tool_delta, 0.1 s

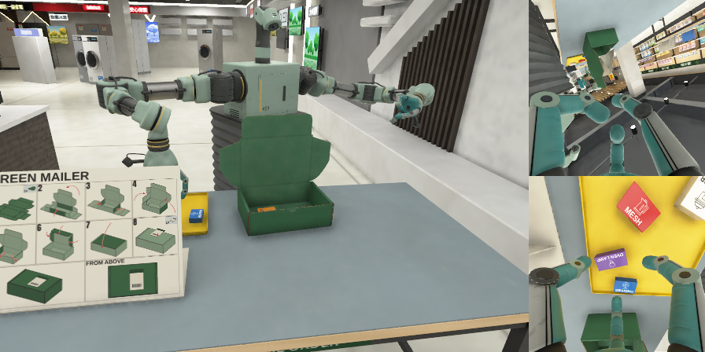R -292 450 903, 1 100 0, 32 0 95, 83, tips 0 -49 146, 43 25 147, -43 25 146. L 522 279 1285, -68 24 -70, 74 16 -66, 9, tips 0 0 147, 16 -10 108, -17 -9 108. Base. Camera 553, 1 39 92, 100 -2 0

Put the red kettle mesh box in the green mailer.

R580486517500500515499t500501500i500500500m500501500 L500500500i500500500m501500500 B500500500
